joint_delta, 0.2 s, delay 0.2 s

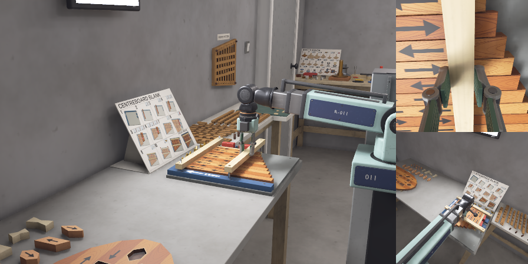R joints 93 95 37 37 0 -95 87, 21 -530 939, 0 0 -100, 1 100 0, 27. Torso joints 634. Base. Camera 1554 -31 1440, -88 -41 -26, -42 91 0

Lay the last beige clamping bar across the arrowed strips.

R500487500500500513500490 B500500500
